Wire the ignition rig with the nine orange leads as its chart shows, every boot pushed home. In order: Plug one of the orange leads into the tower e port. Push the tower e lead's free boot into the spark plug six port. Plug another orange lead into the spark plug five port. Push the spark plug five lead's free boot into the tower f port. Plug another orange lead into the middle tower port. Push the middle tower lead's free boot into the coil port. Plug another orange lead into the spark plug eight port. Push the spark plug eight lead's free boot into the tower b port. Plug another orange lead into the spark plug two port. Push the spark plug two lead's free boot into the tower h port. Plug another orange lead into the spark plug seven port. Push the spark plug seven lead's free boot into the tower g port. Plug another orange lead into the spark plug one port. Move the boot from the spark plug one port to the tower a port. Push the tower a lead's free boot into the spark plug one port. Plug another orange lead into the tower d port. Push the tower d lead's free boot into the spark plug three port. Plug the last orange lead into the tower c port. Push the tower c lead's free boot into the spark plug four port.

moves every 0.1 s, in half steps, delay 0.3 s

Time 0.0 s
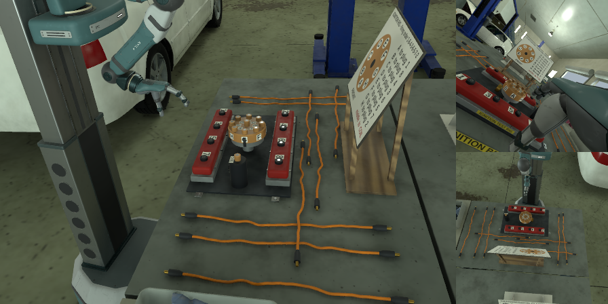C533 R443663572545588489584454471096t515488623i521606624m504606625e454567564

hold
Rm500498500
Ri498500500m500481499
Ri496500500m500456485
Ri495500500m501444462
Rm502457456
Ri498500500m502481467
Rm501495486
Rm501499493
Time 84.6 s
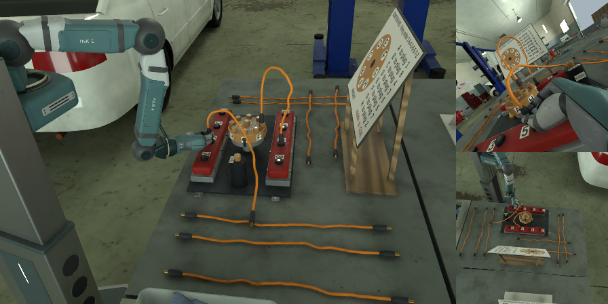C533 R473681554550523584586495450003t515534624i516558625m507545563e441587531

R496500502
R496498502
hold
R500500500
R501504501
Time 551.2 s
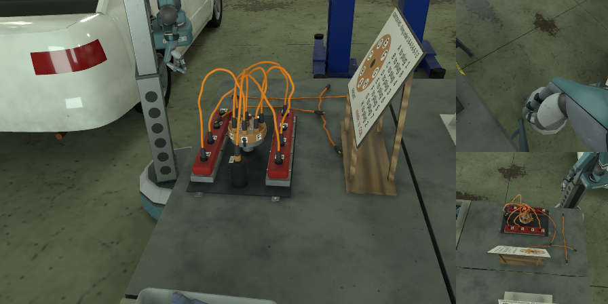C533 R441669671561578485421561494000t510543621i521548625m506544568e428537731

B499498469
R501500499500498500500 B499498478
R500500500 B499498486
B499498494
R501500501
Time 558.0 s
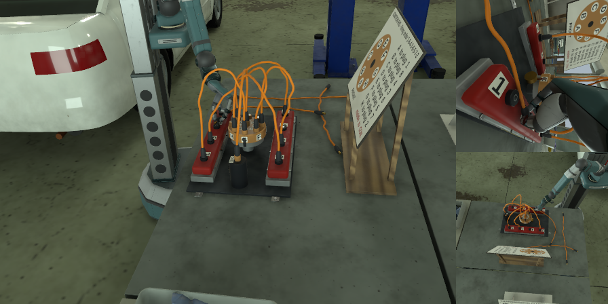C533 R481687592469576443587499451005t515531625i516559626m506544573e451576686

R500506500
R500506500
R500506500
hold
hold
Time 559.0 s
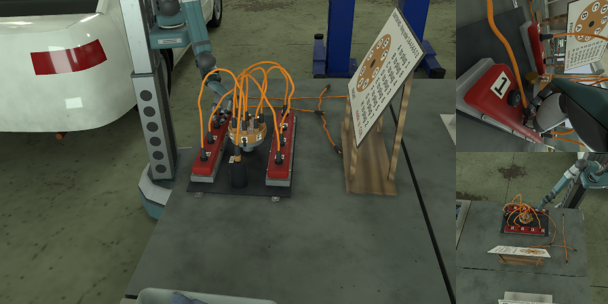C533 R481688592469576443587499451006t514531624i516560625m506544572e451577685

Rt504531487i506469485m500500497
Rt505530487m500500497
R499506501t505530486m500500497
Rm500500497
Ri506470484m500500497
hold
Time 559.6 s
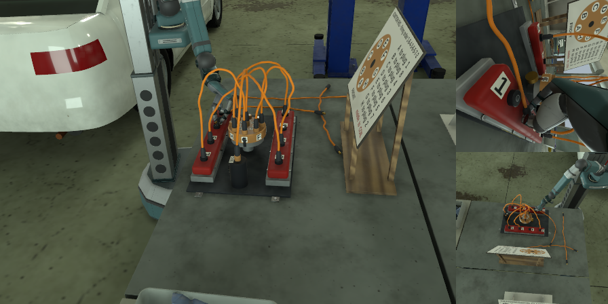C533 R481688592469576442587499451003t515533624i516558625m506544568e451577685

Rm500500497
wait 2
R500496506505504497500
R502486513511508491500
R504472522516516485500t504527488i505472486m500501500
R505462534523522480500t504520493i504479491m500501499
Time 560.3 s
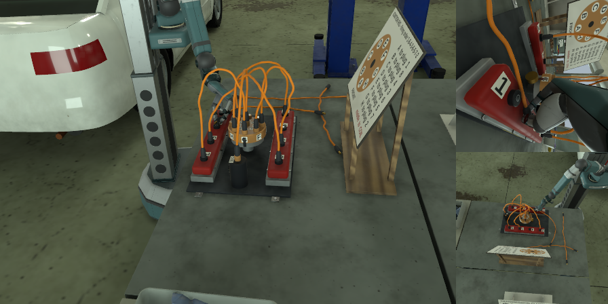C533 R481688592469576443587499451003t515534623i516558625m506545563e451576686

R507456552530528473500t503514496i502484494
R512458570535536470500
R514464586538540467500t503518493i504481492
R515470597539542468500t503523492i504479491
R514478604540544471500t503526490i504476489m500500501
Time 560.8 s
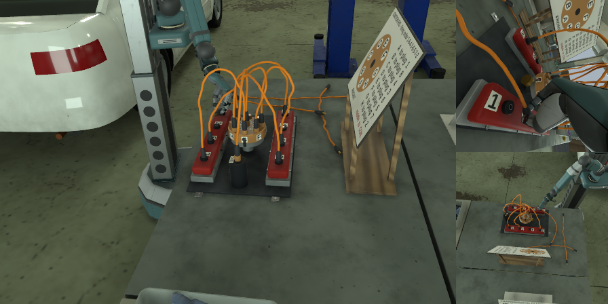C533 R482680602475590464576495435004t516532624i516558625m506545562e450565693

R513484608538544472500t504528488i503473486
R513490608537544477500t506530486i504470484
R510494611536546478500
R505496612536546481500
R498498613536548484500
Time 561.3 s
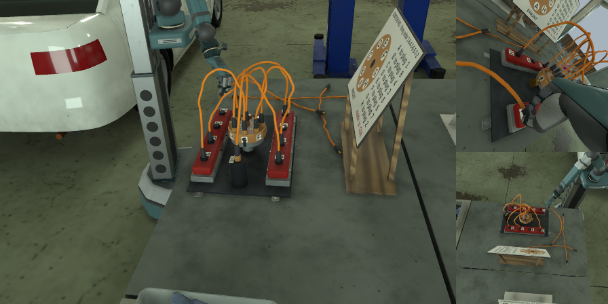C533 R487674630495600502546504411003t514533624i516558625m506545563e449552706

R489496611536550487500
R477496609533554490500
R461494600531558490500
R446494584526560492500
R428496551516564491500
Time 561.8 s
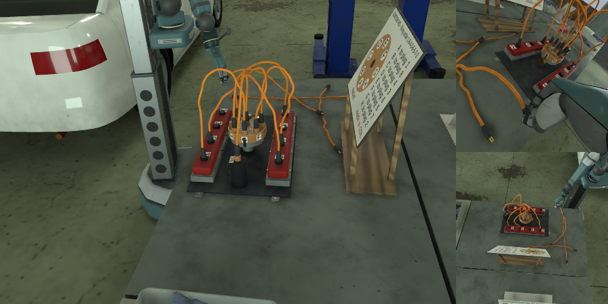C533 R486673659518594529507528404003t516533624i516558625m506545563e446544718

R412496515506564487500
R408498474494558486500
R412500440482548487500
R423502415475538489500t501530486
R434502403471530490500
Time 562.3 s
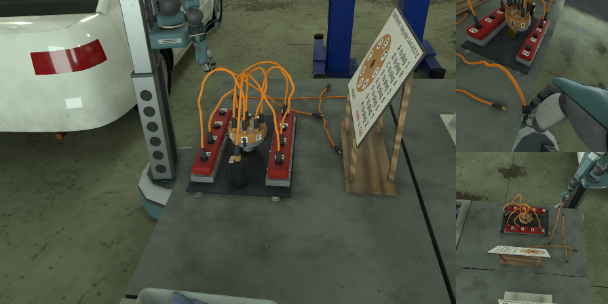C533 R470671672544586525461544419003t518533624i516558625m506545563e437538726

R446504395470522492500
R457504392468516493500
R474504388467512495500
R488504387467508495500
R505504386467502495500
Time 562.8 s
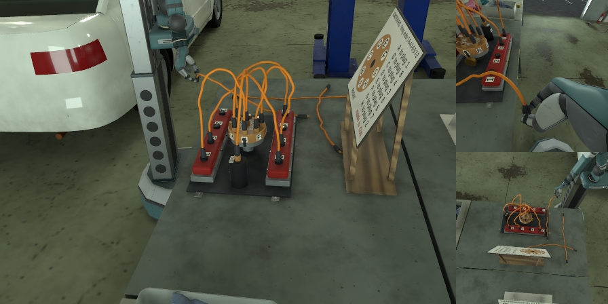C533 R455672649556583492443531424003t517534624i516558625m506545563e433543715

R523504391467498495500
R547504403470494495500
R569504417473490494500
R586504440477486496500
R594508461481484497500
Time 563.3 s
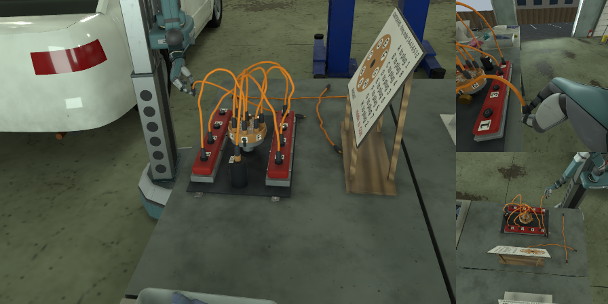C533 R457672620559574469441513420003t517534624i516558625m506545563e435554699

R585514477487486496500
R569520486491488498500
R544522493
R523522499499496499500t500523491i505475489m500500499
R510516501t499516495i503482493
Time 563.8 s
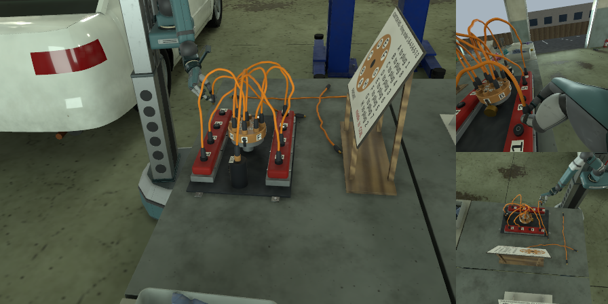C533 R476674608565568466451503413003t517534624i516558625m506545563e443563693

R504506501499500499500t499512496i503486495
hold
hold
hold
hold
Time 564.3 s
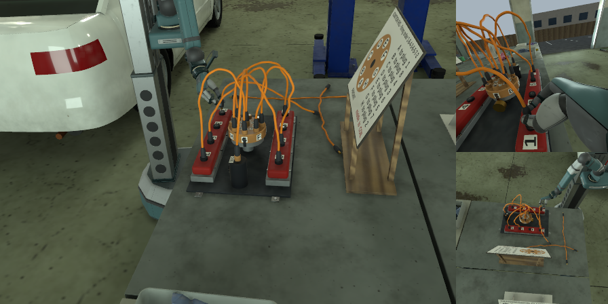C533 R483678607567566466454502411004t515533624i516558625m506545562e446567690

hold
hold
hold
hold
R500502500498504493500t503513496i501485494m500500501
R497504500495508488500
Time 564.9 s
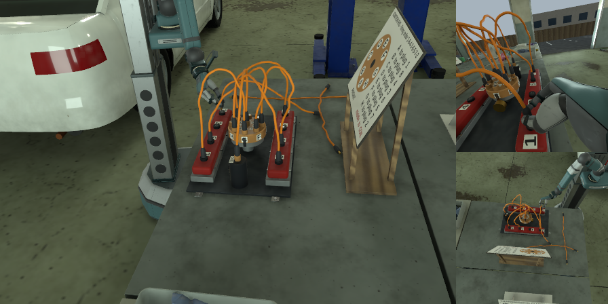C533 R483678608567566466454502411004t514533624i517559626m506545562e446567690

R497506500495508485500
R497506500495508485500
R497506500
R499506499498502496500
R501504499
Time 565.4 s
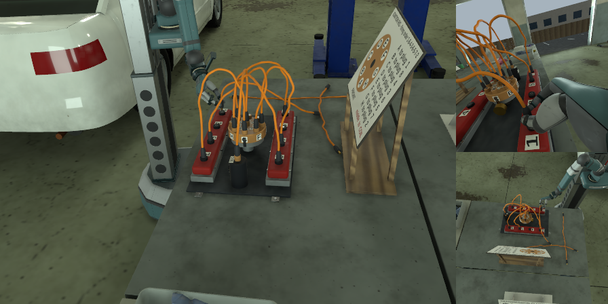C533 R482679607571558461449504414004t515532624i516558625m506545563e447570688

R500506500
R500506500
R500504500
R500504500
R500506500
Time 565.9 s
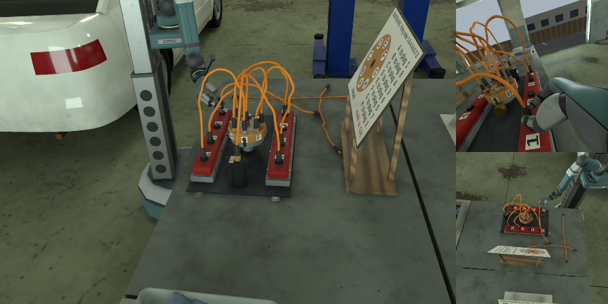C533 R482681607572557460449504414004t515532624i516558625m506545563e447571687

R500506500
R501506501t503515495i503484494
Rt503519493i503481492
Rt503522492i504478491
Rt503525490i505475488
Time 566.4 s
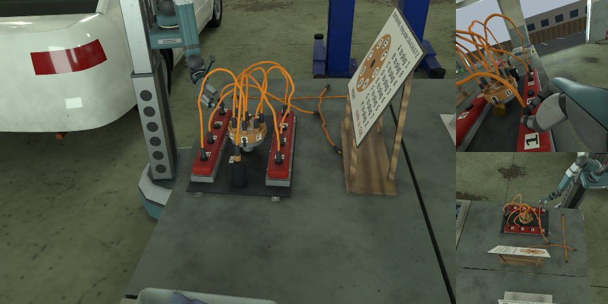C533 R482681607572557460449504414004t515532624i516558625m506545563e447572687

Rt504527488i506472486
Rt504530486i506470484
hold
hold
R500506503t504529488
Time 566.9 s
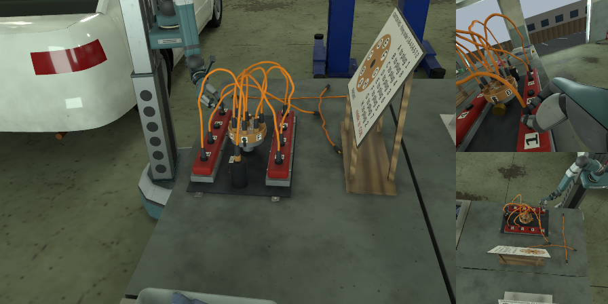C533 R482682607572556459449504414003t516533623i516558625m506545563e447572687

R500510503t503527488i505471485
R502512504
R502512504t504526489i505472486
R502514504
R502516504i504473487
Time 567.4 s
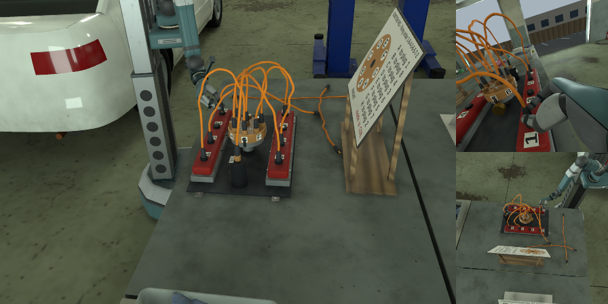C533 R482682607572556459449504414003t516533623i517558625m506545563e447573686

R502516504
R502518504t502525490
hold
hold
hold
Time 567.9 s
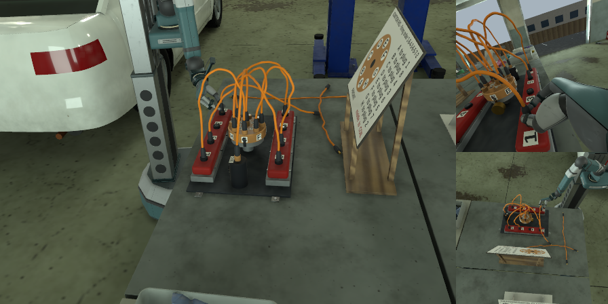C533 R482683607572556459449503414003t517534623i517558625m506545563e448574686

hold
hold
R502504504t501513496i501486495
R502498504t500501500i500499500
R502498504t500498500i500502500
Rt500496500i500504500
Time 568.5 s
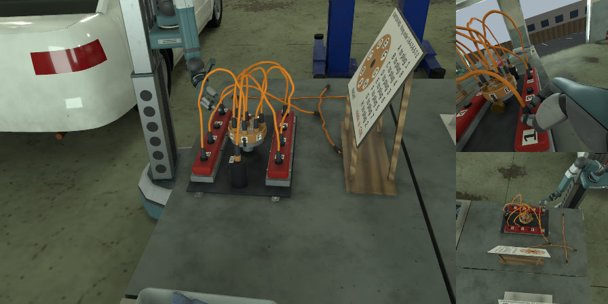C533 R482684607572556459449504414004t517533624i517558625m506545563e448575686

Rt500492500i500507499m500500502
Rt500494500i499507499m500499506
Rt499496500i498506499
Ri498502500m500500506
Rm500500505
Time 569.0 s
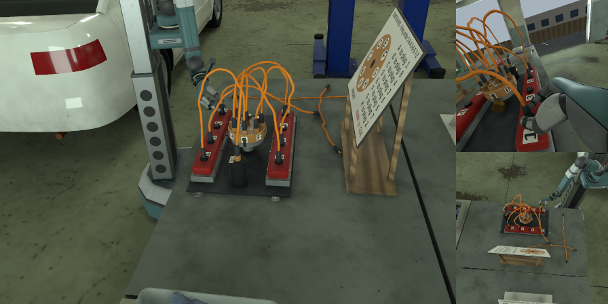C533 R482684608572557460449504414012t516528624i517565625m506545564e448574686

Rm500500502
R500498500m500499504
R495492506
R488484513501502501500m500500502
R483474525503500503500m500500501
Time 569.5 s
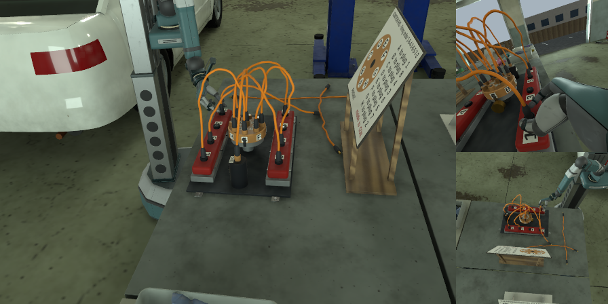C533 R482684608572557460449504414016t516525624i515569625m506544572e448574686

R485464538504500504500
R497458557508494510500
R516458569512488514500
R542464576514480518500
R564472576515474519500
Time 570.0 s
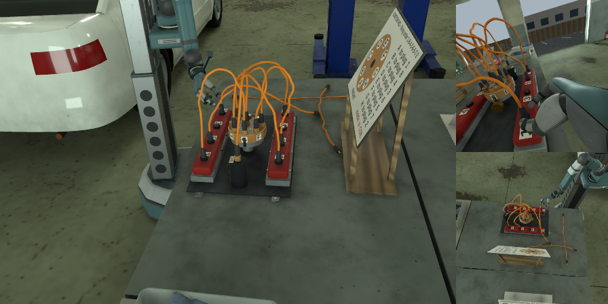C533 R479678614571559461449505414016t516525624i515569625m507543574e446568690

R583482572515470519500t500500501
R593490567512468516500
R601498558509468514500
R605502548508470512500
R611508538508472510500
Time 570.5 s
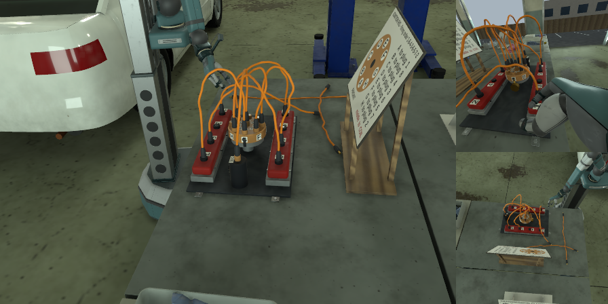C533 R495671635566574485469509406016t515525624i515569625m507543574e450553706

R615512531506474508500
R614516522505476507500
R613518512503478505500
R608520506502482504500
R599520500503484503500
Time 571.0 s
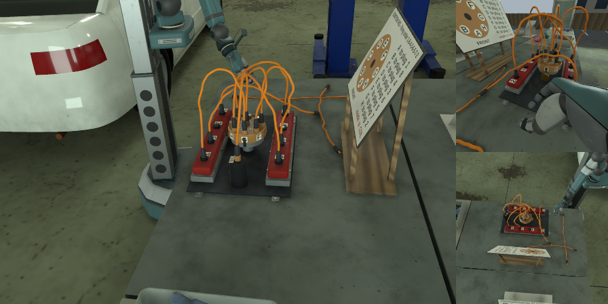C533 R519673644560580504489513401016t515525625i515569625m507543574e459554709

R583518497501488501500
R568516496500492500500
R549512496500494500500
R534508495500496500500
R518504498500498500500
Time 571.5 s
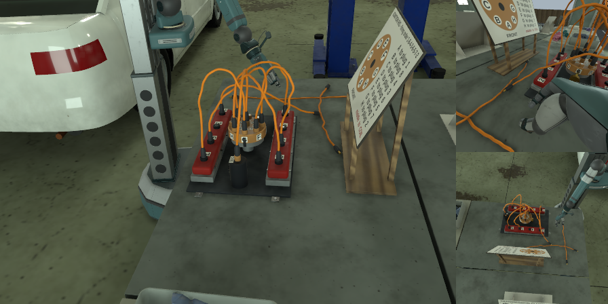C533 R543678645556582513503514401016t515525625i515569625m507543574e471564707

hold
hold
hold
hold
hold
hold
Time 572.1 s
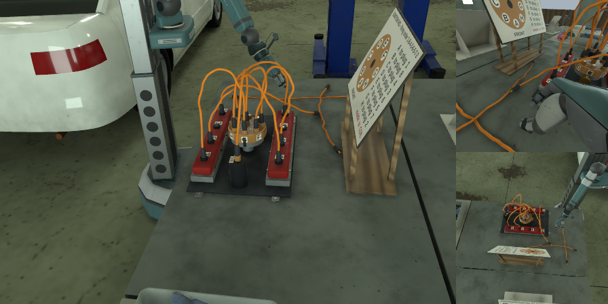C533 R550680645555582515505515401016t515525625i515569625m507543574e475568707

R500504500
R500516500e500518500
R500534500e500536500
R500550500e500548500
R500552500e501550499
R500550500e501548499
R500542500e499542501
R500524500e497528503
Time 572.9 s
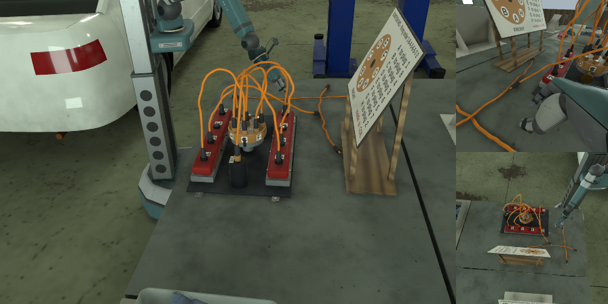C533 R550686644555582515505515401016t515525625i515569625m507543574e475575706

hold
hold
R500500500
hold
hold
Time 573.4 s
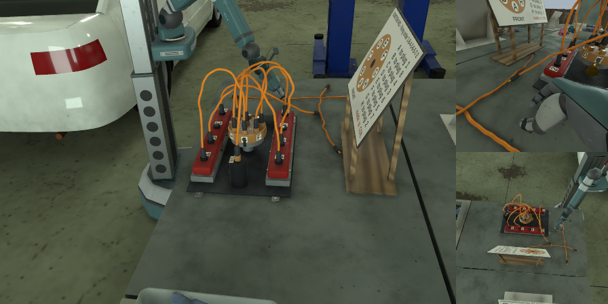C533 R550695644556582515505515401016t515525625i515569625m507543574e475583707

R505496491495494503500t500496500i500504500
R512490481490488508500
R521486471485482511500i500503500
R529482459479476514500
R538480446473468518500
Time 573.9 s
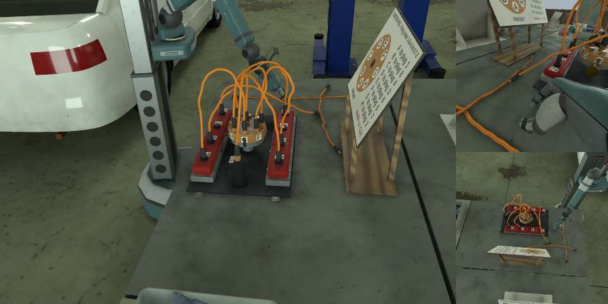C533 R550694643554583515508512401018t515524625i515570625m507543574e475584706

R543480437469462523500
R546484434466460523500
R543488437466462523500
R538494446471468520500
R532500456475474515500
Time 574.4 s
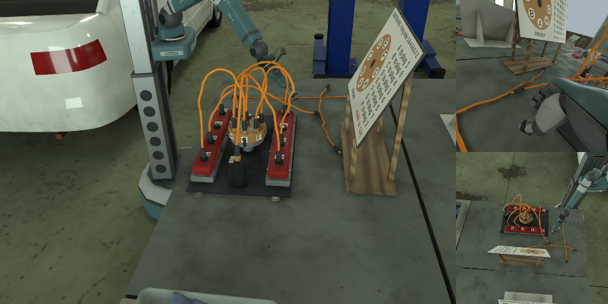C533 R559690630536593508534495406021t515521625i515572625m507543574e478592702

R524502468481480512500
R514502478488486508500
R507502490495494503500
R501502496497498500500
hold
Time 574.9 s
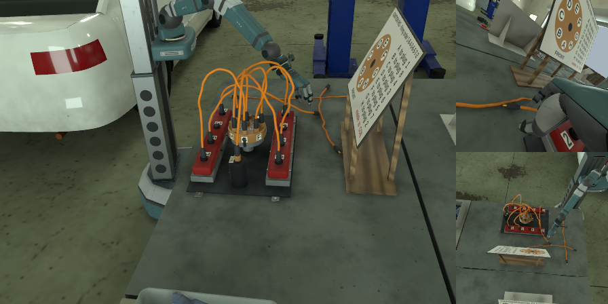C533 R566689618521598494558483420021t515521625i515572625m507543574e481604698

hold
hold
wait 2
R510504501
R520510505500498500500
R532522507500496500500
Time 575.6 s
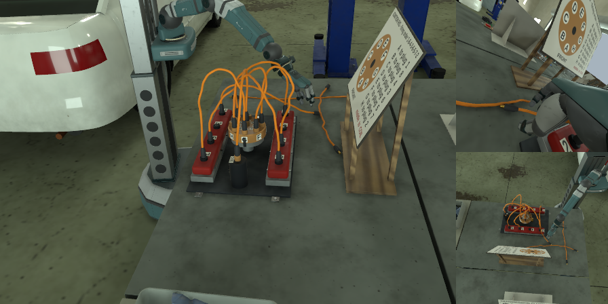C533 R567690617520598492559482421021t515521625i515572625m507543574e481604698

R534534507
R531542504499498499500
R524544503499498499500
R514534502
R506524503
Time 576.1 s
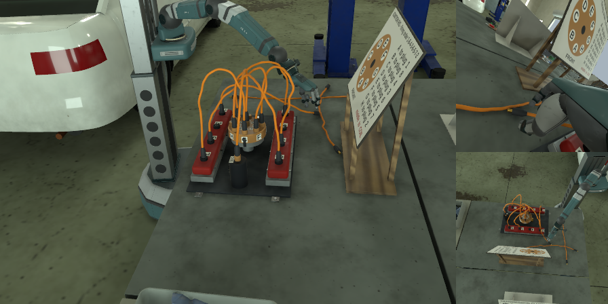C533 R573695618520598493561482423021t515521625i515572625m507543574e484611698

R501512501
R500506500500500500500
hold
hold
Rt500507500i500495500
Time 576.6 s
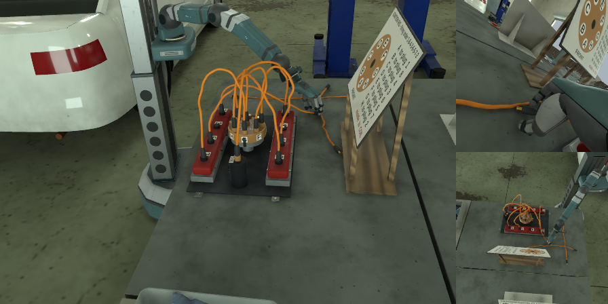C533 R576701618521598493561481423021t515521625i515572625m507543574e486620697

hold
hold
Rt500504499i500497499
Rt500511497i501490498m500500498
Rt501517495i502483496m500500497
Rt501516495i502484495m500500497
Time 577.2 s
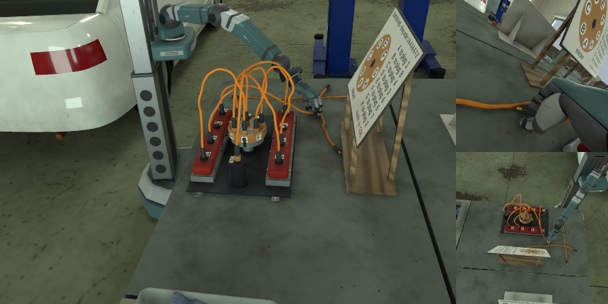C533 R576702618521598493561482423013t516528625i515568625m507543574e486620697

Rt499493501i499505501m500500502
Rt499491502m500500502
Rt499491502i499507502
Rt500496501i500503501m500500501
Rt501500500i500500501
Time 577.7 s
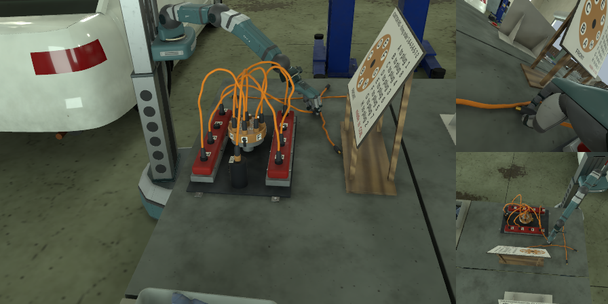C533 R576702618521598493561482423006t515532623i515562624m507543573e486620697

Ri500499500
R499496504504504498500t500501500
R497494506507508495500
hold
hold
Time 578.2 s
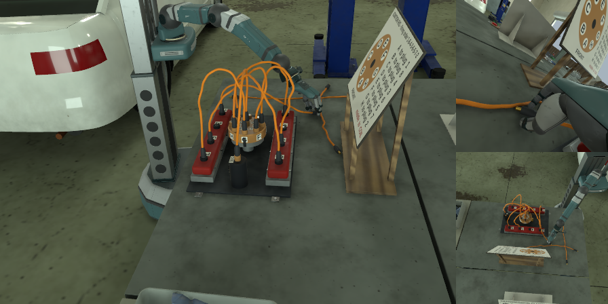C533 R576702618521598493561482423013t515527625i515566626m507543574e486620697

hold
hold
Rt500506500i500493500
hold
Ri501493500
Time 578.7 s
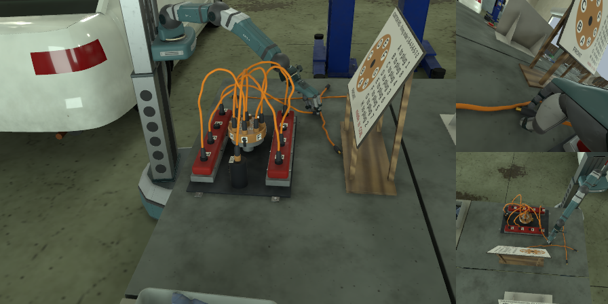C533 R575701619523597495558483421012t515527625i515566626m507543574e486618698

Rt500505500i501492500
Rt501507498i502491497
Rt502519493i504480491m500500497
Rt504530486i506470484
Rt504534484i506469483m500500497
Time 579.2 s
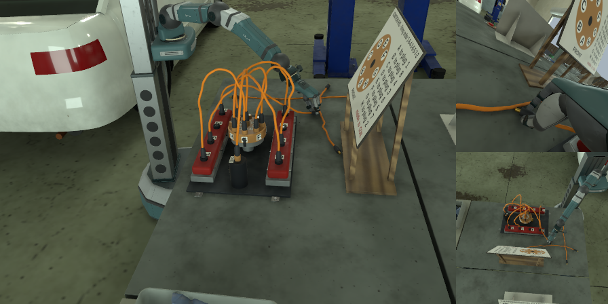C533 R575701619523597495558483421004t515532625i516560627m507543574e486618698

Ri505469484m500500497
Rm500500497
Rm500500497
Rm500500497
hold
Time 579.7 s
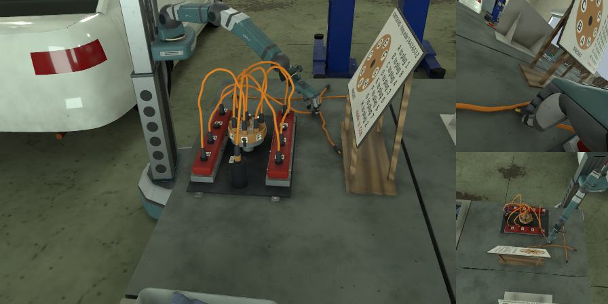C533 R575701619523597495558483421002t515534624i516558625m507544570e486619698

Rt505532485m500500497
hold
R500502500m500500497
hold
R500502500
Rm500501498
hold
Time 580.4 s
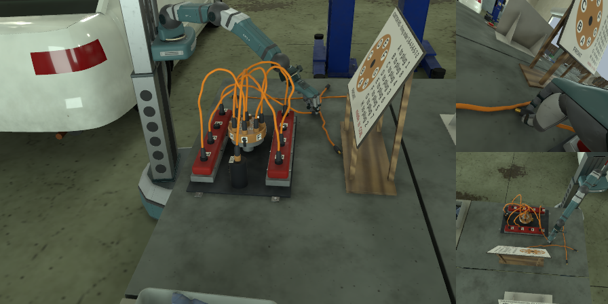C533 R576701619523597495558483421002t515534624i516558625m507544564e486619698

hold
R500496508501498501500
R500490521500496503500
R501486538499492504500
R500484554497488506500
R499490567498484509500
R501498574498484511500
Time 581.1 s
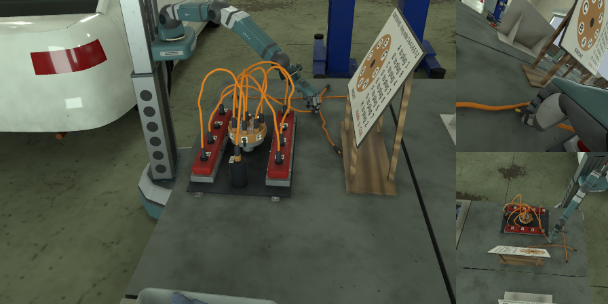C533 R575700622522598496560483422003t515534624i516558625m507545562e486616698

R502504569499484510500
R500510559498486509500
R502512542497490506500
R500512527499494504500
R502506513
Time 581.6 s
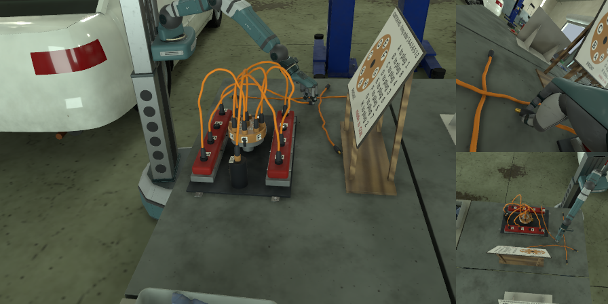C533 R575700640514599496572487432003t515534624i516558625m507545562e487603705

hold
hold
R500504503
hold
R500500500500500500500
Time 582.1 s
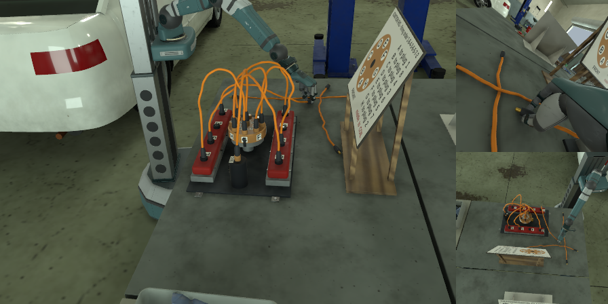C533 R575701643513599495574487434002t515534624i516559625m507545562e488602706

Rt506532485
hold
hold
R500500500
hold
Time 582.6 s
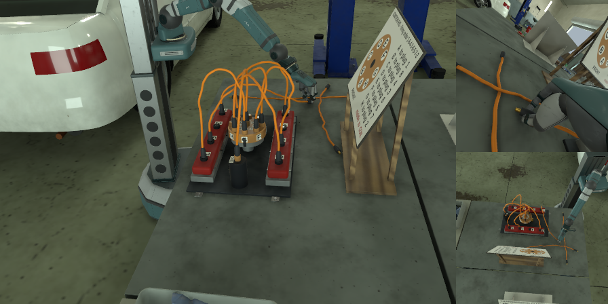C533 R575701643513599495574487434002t515534624i516559625m507545562e488602706

hold
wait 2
Rt503517494i503483494
Rt500501500i500499500
Rt500498500i500502500
Rt500496500i499504500
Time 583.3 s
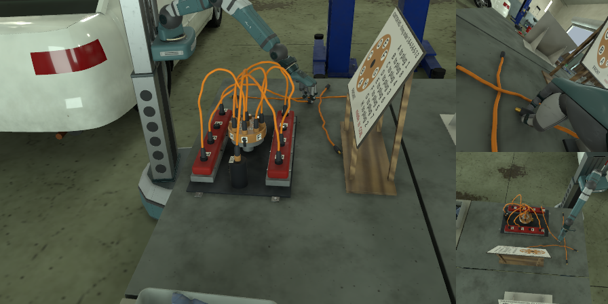C533 R575701643513599495574487434003t515534624i516559625m507545562e488602707

Rt500491499i499509499m500500502
Rt500491499i499510499m500499507
Rt500495500i500506500m500499505
Rm500497505
Ri500499500m499500505
